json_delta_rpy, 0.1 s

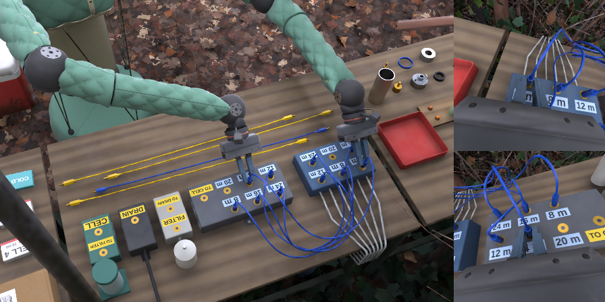R 996 228 74, 76 -11 -64, -14 -99 0, 13. L 1108 566 78, 76 -11 -64, -14 -99 0, 13. Camera 1548 -171 1305, -46 27 -85, 47 88 2

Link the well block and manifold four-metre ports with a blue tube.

{"right": {"position": {"x": -0.2, "y": -0.2, "z": -4.6}, "rotation": {"roll": 0.0, "pitch": 0.4, "yaw": 0.0}, "grip": 0.00}, "left": {"position": {"x": -0.4, "y": -0.1, "z": -4.1}, "rotation": {"roll": 0.0, "pitch": 0.3, "yaw": 0.0}, "grip": 0.00}}
